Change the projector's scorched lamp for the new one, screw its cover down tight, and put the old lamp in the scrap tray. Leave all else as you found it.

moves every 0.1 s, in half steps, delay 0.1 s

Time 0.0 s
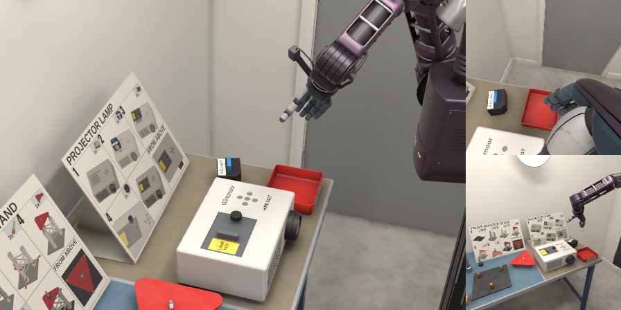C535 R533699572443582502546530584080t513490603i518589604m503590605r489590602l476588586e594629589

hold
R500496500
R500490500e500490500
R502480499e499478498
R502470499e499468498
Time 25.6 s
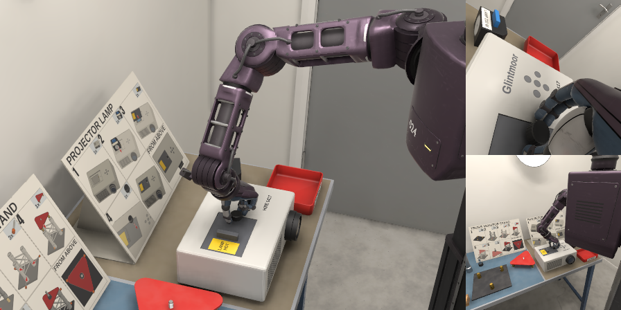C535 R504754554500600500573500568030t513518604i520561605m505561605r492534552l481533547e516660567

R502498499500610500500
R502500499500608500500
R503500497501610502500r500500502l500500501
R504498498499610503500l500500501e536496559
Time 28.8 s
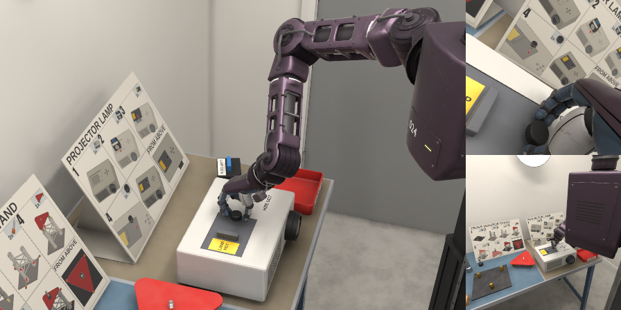C535 R504754554500600500414500551030t513518604i520561605m505561605r492534555l482533550e537667593

hold
Rt500504500i500497500m500495500
R502498499500498500500
R502498499500494500500t500504500i500497500m500495500
R502500499500486500500t500504500i500497500m500496500
R502500499500464500500t500499500i500497501
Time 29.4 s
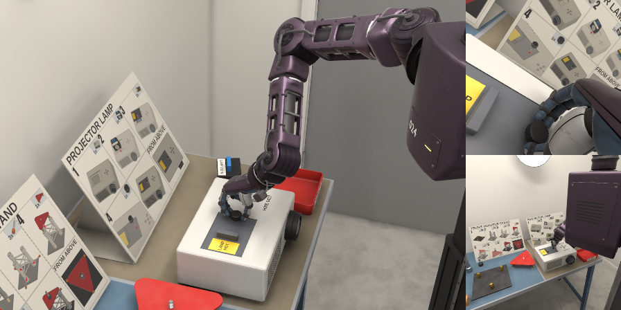C535 R504754554500600500413500550024t513521604i520558605m505556605r492534555l482533550e537667593

R502498499500440500500i500497501m500500499e517474525
R501500497498418501500t500508498i500498499m500496498
R500500496498400501500t502525491i499490496m499488495r500500498l500500498
R501498497500392500500t504537482i498484493m499482491
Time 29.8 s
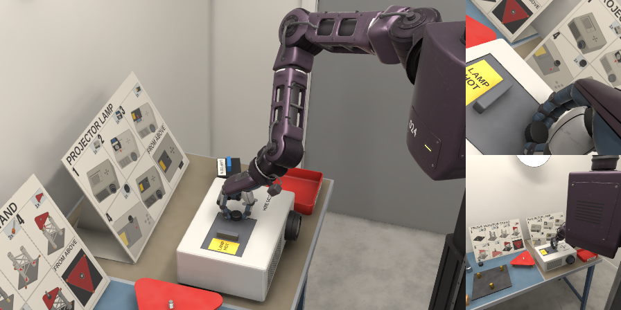C535 R504754554500600500400500501020t513522604i520555605m505555605r492534555l482533550e542661600

R499498498500388500500t504537481i498483493m499481491r500500497l501500498
R499498498500392500500t503536482l501501498
R497496497500390500500t502533485i497485495m500482492r500500498
R497498497500390500500t501530487i497488496m501483493r500500498l500500498
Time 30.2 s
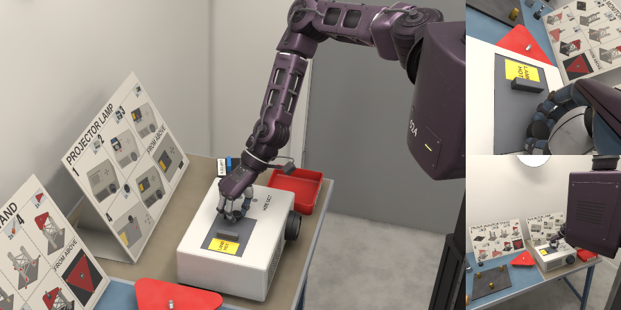C535 R505754554500600500431500428016t515525604i521553604m503554605r492534552l482534547e543656602

R497498497500392500500t500526489i497491497m501486494r500500498l500500498e476514480
R498498496500392500500t498521493i497493498m500489496r500500498
R498498496500390500500t497516495i498495499m502491497r500500498l500500498
R498498496499390498500t497513496i499496499m501492497r500500498
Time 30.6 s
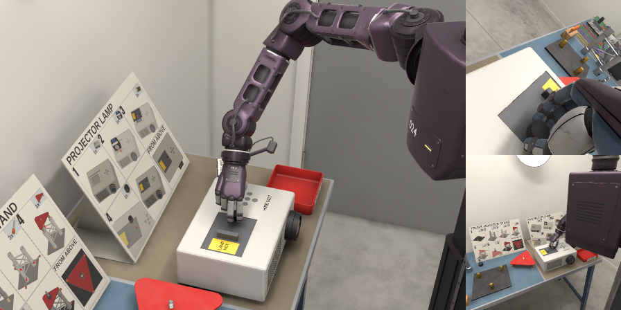C535 R505754554499600500505500400018t515524604i520554605m504554605r492534550l482534545e536659595

R498500496502390499500t497512497i499497499m501493497r500501498l500501498
R500500494502390499500t497510497m500493497e439510428
R500498496500390500500t497512497i499496499m500492497
R500498496500390500500t498517495i499494499m500490496r499501499
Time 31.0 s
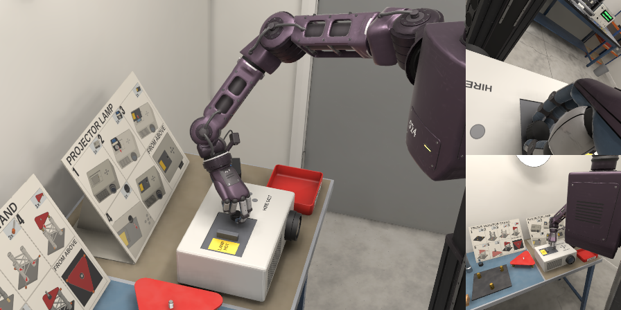C535 R504754554500600500576500436019t514523604i520555605m505554605r492535548l482535543e524662582

R500500494500392500500t499520493i499492498m500488495
R501500493500390500500i499493498
R502500495501390502500t499519494r500501500
R502498495501390502500t499518494i498494498m500489495
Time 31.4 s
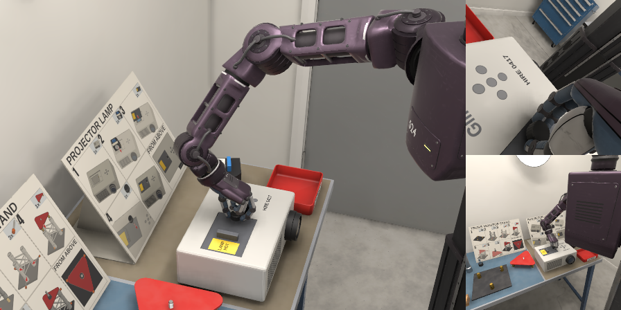C535 R504754554500600500599500511018t513523604i520554605m505554605r491535547l482535543e518661571

R504498494500388500500t499517494i498495498e475478461
R502500495500390500500t499517495m500490496
R503498497500392500500t499516495
R505498496500390500500t499519493i499494498m501489495
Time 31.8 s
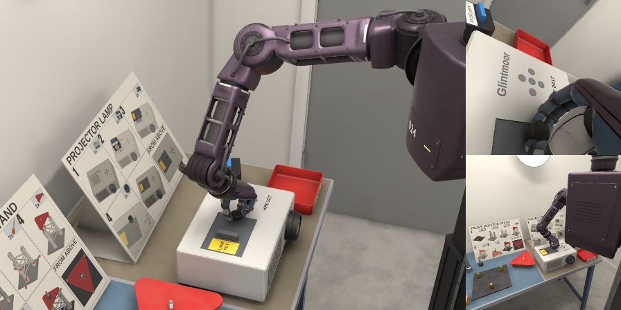C535 R504754554500600500567500574018t513523604i520554605m504554605r491536547l482535543e514658565

R504500498500394500500t499520493i499493498
R504498498500412500500m500488495e498488501
R504498498500436500500t499522492i499492498e505500513
R504500498501464502500
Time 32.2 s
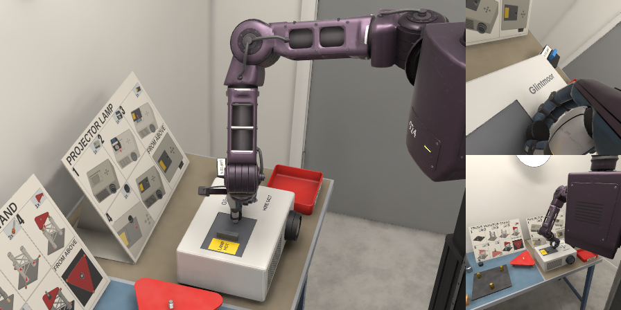C535 R504754554501600500492500600018t513523604i520554605m505554605r491536547l482535543e513654564

Ri499493498m500488494
R504498498t499521493
hold
Rt498512496i499496499m500492497
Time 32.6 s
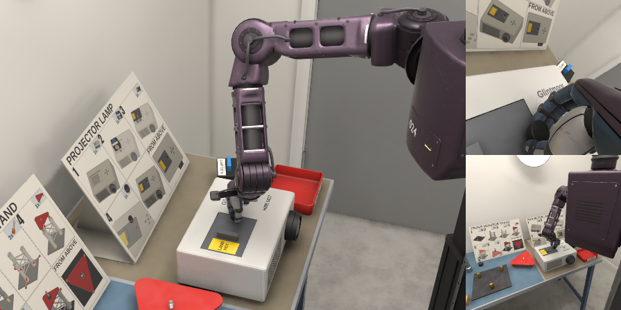C535 R504754554500600501482499598018t513523604i520554605m505554605r491536547l482535543e513654564

R502498499500504500500t499504499i500499500m500497499
R501498497500510500500t500499500i500501500m500501500
R501500497500530500500t500497500i500503500m500503500
R502500499500552500500t500496500i500505500m500504500
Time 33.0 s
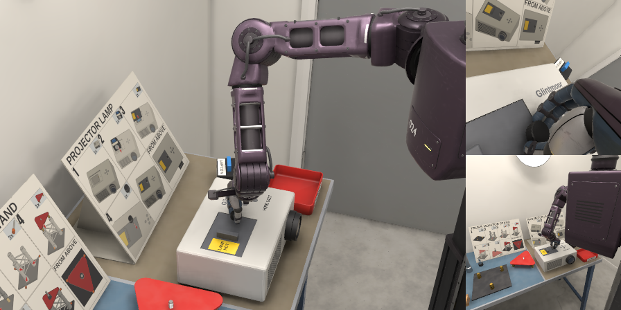C535 R504754554500600500488500599021t513521604i521555605m505556605r491536547l482535543e513654564

R502498499500578500500
R502498499500600500500i500502500m500503500r500500501l500500501
R501500497500610500500l500499503
R501500497500610500500i499501500r500498505
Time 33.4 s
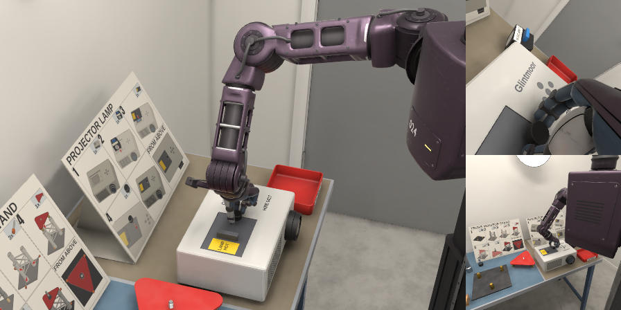C535 R504754554500600500548500588029t513518604i521560605m505560605r492536548l482535543e515657566

R504498498500610500500r500499503l501499504
R504498498498610501500r500498504l500500503
R502500499500610500500r500498503e519512531
R502500499500608500500r500499503l500500501
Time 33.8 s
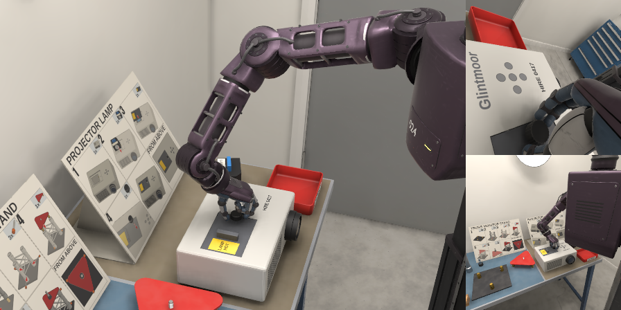C535 R504754554500600500599500512030t513518604i520560605m505560605r492533553l482534548e519663572

R503498497501608502500l500500501
R504498498501608502500
R504498498498610501500r500501501
R502498499498610501500
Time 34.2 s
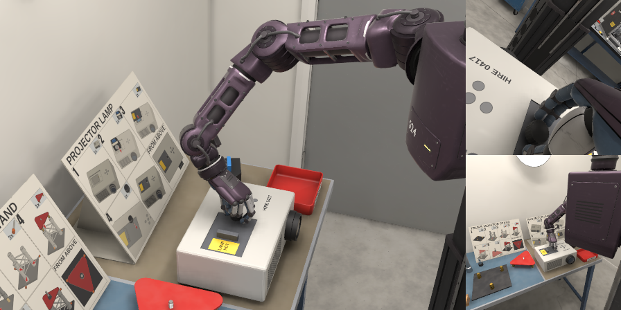C535 R504754554500600501583500444030t513518604i520560605m505560605r492533555l481534549e524663580

R504498498498610501500l501499501
R504500498500610500500
R503498497501608502500e550480553
R503498497501610502500
